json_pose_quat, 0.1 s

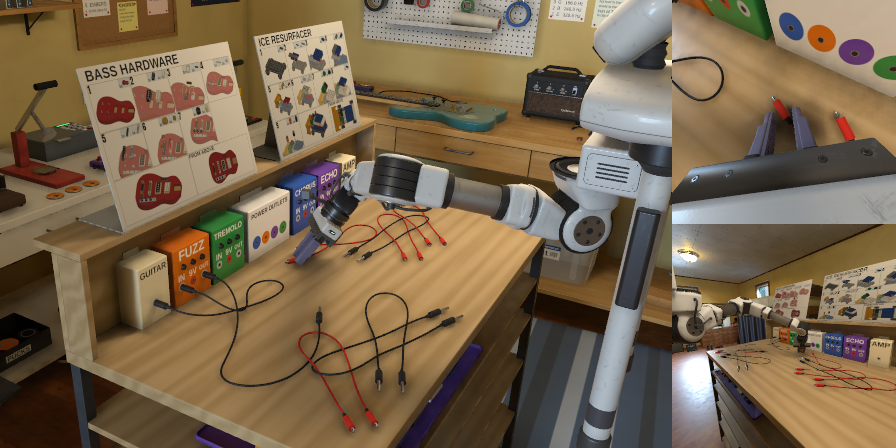R 857 10 866, 46 41 -79, 66 -75 0, 24. Base. Camera 67 1304 1600, 43 -81 -39, -87 -48 3
{"arm": {"position": [0.857, 0.010, 0.866], "rotation": [0.115, -0.884, -0.336, -0.305], "gripper": 0.024}, "base": [0.000, 0.000, 0.000]}

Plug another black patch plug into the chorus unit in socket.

{"arm": {"position": [0.856, 0.012, 0.883], "rotation": [0.114, -0.885, -0.332, -0.305], "gripper": 0.030}}
